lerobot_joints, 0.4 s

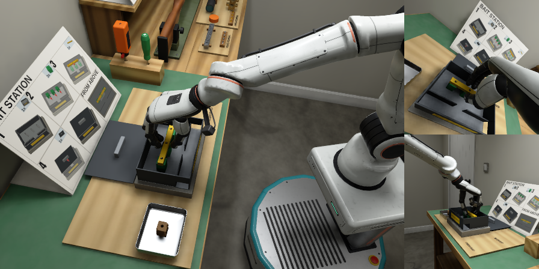R joints 10 11 106 -27 30 20, 682 -119 103, 3 -2 -100, 92 -38 4, 23, tips 21 44 177, 34 89 178, 9 89 178, -14 57 89, -31 56 81. Torso joints 418. Base. Camera 740 451 852, -17 -60 -78, -98 20 6
{"j1.pos": 9.6, "j2.pos": 10.8, "j3.pos": 105.9, "j4.pos": -27.3, "j5.pos": 30.5, "j6.pos": 19.7, "grip.pos": 17, "thumb_x.pos": 21.1, "thumb_y.pos": 44.4, "thumb_z.pos": 176.5, "index_x.pos": 33.7, "index_y.pos": 88.9, "index_z.pos": 178.1, "middle_x.pos": 8.7, "middle_y.pos": 88.9, "middle_z.pos": 177.9, "ring_x.pos": -13.9, "ring_y.pos": 57.4, "ring_z.pos": 89.0, "little_x.pos": -30.7, "little_y.pos": 56.3, "little_z.pos": 80.8, "t1.pos": 418.1, "forward.pos": 0.0, "left.pos": 0.0, "turn_left.pos": 0.0}

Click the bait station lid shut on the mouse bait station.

{"j1.pos": 9.6, "j2.pos": 10.4, "j3.pos": 105.6, "j4.pos": -27.0, "j5.pos": 31.1, "j6.pos": 19.0, "grip.pos": 17, "thumb_x.pos": 21.3, "thumb_y.pos": 44.3, "thumb_z.pos": 176.6, "index_x.pos": 33.7, "index_y.pos": 88.7, "index_z.pos": 178.1, "middle_x.pos": 8.7, "middle_y.pos": 89.2, "middle_z.pos": 177.9, "ring_x.pos": -13.9, "ring_y.pos": 57.3, "ring_z.pos": 93.7, "little_x.pos": -30.7, "little_y.pos": 56.5, "little_z.pos": 83.2, "t1.pos": 418.2, "forward.pos": 0.0, "left.pos": 0.0, "turn_left.pos": 0.0}
